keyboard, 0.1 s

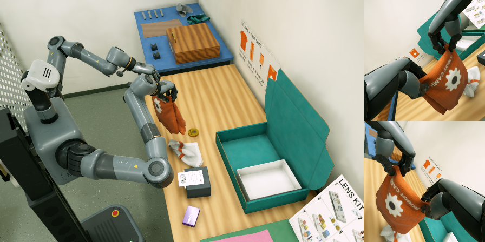R -120 857 1055, 12 98 15, 60 -19 78, 3, tips 13 42 121, 25 60 124, 6 63 125, -13 55 121. L -196 860 1166, 19 98 1, -97 19 -11, 3, tips 18 -42 121, 25 -61 125, 6 -62 125, -13 -55 121. Base. Camera 1214, -4 69 72, 100 6 0

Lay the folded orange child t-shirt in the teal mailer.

R> x3 L> x3 B 0 0 -2.7
